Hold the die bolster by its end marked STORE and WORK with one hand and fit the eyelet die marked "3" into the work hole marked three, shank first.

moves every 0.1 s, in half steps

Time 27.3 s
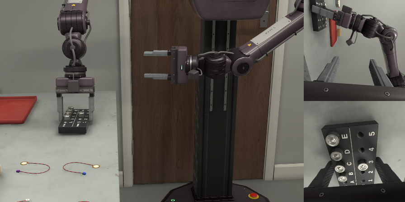C519 R443632584501597475600499501080e443531669 L494593607400501509499400500060e627552622

R503500503
hold
hold
hold
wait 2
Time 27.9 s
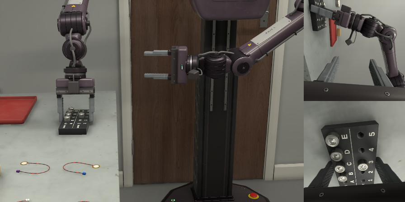C519 R443632584501597475600499501080e443532669 L494593608400501509500400500060e626552622

hold
R503500503
hold
hold
R501500504499502501530
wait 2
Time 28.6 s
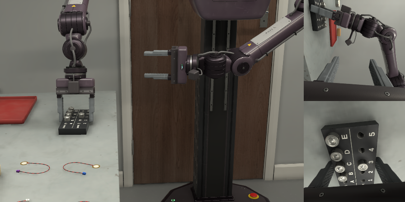C519 R443632584501597474600500501080e443532669 L494593608400501509500400500060e626552622

hold
R503496503
R503496503
hold
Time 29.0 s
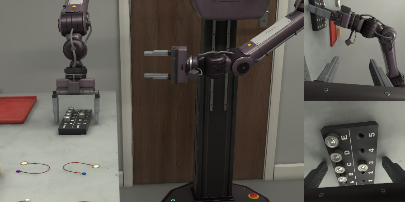C519 R443632584500597474600500501110e443531669 L494593608400501509500400500060e626552622

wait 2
R503496503
R503486503
R501472504
R500454503
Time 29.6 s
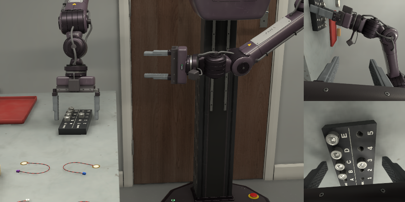C519 R443630584500597474600500501110e442530670 L494593608400501509499400500060e626552622

R501436501
R503424503
R501418504
R503428503
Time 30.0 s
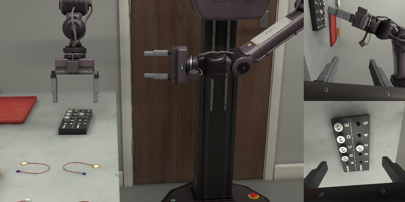C519 R443614584500597474600500501110e442520672 L494593608400500509500400500060e626552622

R503450503
R503472503
hold
hold
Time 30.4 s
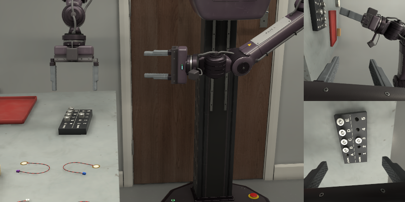C519 R443607584500597474600500501110e442517673 L494593608400501509500400500060e626552622

hold
R501498504
hold
hold
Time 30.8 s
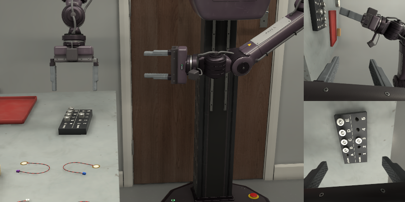C519 R443607584500597474600500501110e442517673 L494593608400501509500400500060e626552622

hold
hold
hold
hold
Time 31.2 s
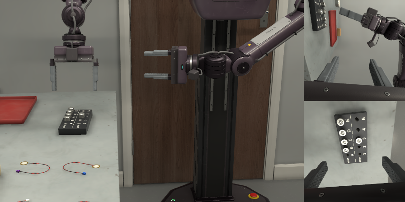C519 R443607584500597474600500501110e442517673 L494593608400501509499400500060e626552622

done
